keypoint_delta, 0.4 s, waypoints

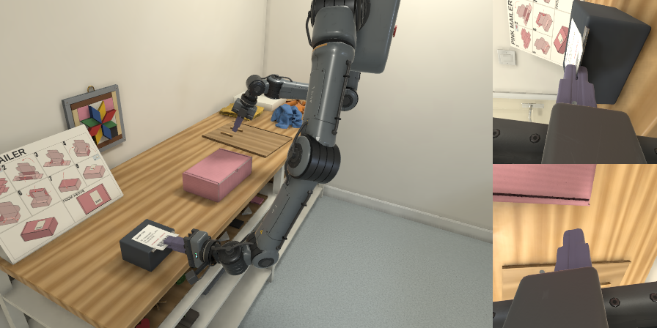R -28 560 1366, -37 93 6, -92 -38 14, 0. L -196 666 753, -89 15 43, 14 99 -7, 0. Base. Camera 1586, 2 47 88, 100 -3 0

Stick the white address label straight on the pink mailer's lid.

R500500500 L510430503501503500502512499
